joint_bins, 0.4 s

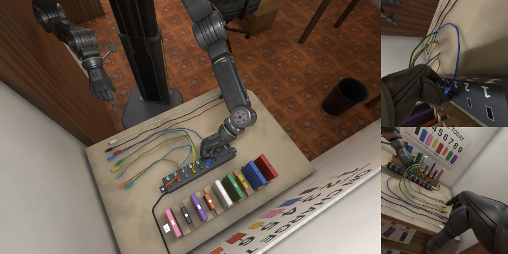R joints 7 10 -51 113 -8 -60 35, 406 80 142, 18 24 -95, 88 39 26, 60, tips 13 -11 103, 13 88 104, 5 36 63, -9 33 56, -18 33 50. L joints 26 34 3 41 80 -68 -153, 548 447 51, 66 8 -75, 2 99 13, 4, tips 13 -29 104, 12 -54 106, 5 -36 62, -8 -34 55, -18 -33 50. Torso joints 936. Base. Camera 763 405 759, -42 -6 -90, -16 99 1

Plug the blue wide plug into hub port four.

127 129 128 130 128 128 128 191 128 128 128 128 128 128 128 128 128 128 128 128 128 128 128 116 132 131 153 128 125 144 0 128 125 127 128 131 127 128 128 126 128 128 126 129 128 126 128 128 128 128
